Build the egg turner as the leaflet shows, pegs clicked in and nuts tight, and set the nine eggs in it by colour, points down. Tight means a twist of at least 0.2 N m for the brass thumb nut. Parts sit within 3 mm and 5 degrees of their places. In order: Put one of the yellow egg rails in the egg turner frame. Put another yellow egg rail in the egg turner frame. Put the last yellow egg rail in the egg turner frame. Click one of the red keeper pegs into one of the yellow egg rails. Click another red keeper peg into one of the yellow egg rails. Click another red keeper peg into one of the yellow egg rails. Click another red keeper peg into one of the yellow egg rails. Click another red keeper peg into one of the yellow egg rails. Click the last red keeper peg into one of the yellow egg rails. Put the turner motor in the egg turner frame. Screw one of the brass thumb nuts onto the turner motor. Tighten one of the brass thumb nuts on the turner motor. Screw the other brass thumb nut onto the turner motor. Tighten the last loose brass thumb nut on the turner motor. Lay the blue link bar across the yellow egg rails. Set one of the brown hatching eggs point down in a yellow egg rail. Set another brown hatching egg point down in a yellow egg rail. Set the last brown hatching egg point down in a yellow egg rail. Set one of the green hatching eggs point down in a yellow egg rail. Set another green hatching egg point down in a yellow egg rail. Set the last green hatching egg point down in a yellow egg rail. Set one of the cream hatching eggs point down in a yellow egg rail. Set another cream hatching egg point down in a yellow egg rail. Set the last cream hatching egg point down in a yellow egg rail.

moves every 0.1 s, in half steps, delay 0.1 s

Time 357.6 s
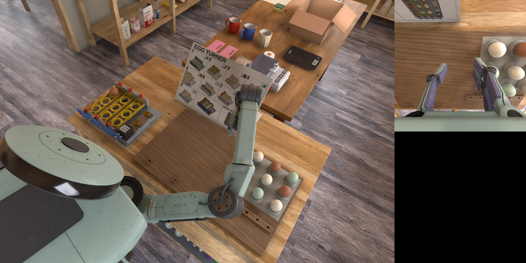C554 R556716398499600500580501439057e532690318

R602502443
R600502444
R600508447
R595518450
R581526458
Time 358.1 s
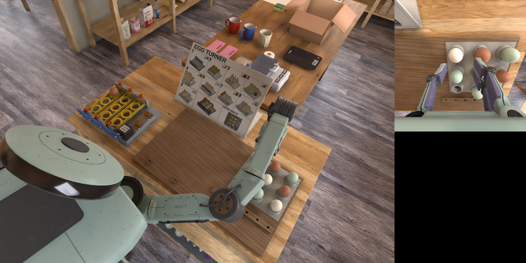C554 R582717384499600500579501439057e533692317

R553534474
R526536488
R508524497
hold
R500500503
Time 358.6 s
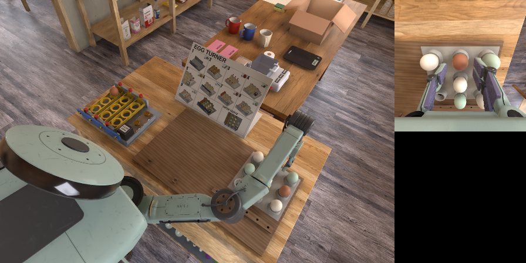C554 R594724377500600500579500439057e535696318

hold
hold
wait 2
R499524498500502500500
R499546498
R500552497
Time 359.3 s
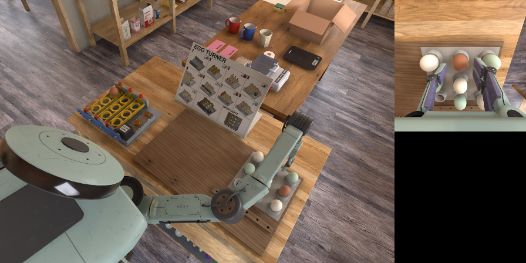C554 R594726377500600500579500439057e535696317

R500538500
R500520500
hold
hold
R500500500501500502482
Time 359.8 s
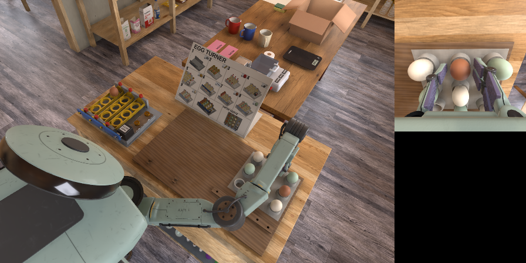C554 R594734377500600500579500438057e536700314

hold
hold
hold
hold
hold
